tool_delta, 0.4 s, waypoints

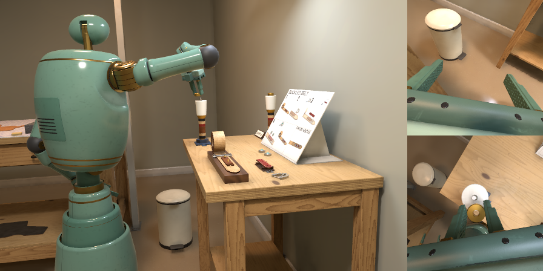R -31 74 1673, 22 93 30, 80 0 -60, 30. L -534 601 1772, 65 54 53, 57 12 -81, 110. Base. Camera 1201, -1 17 98, 100 4 0

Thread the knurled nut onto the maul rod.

R515501507500500500489 L500499500 B500501500
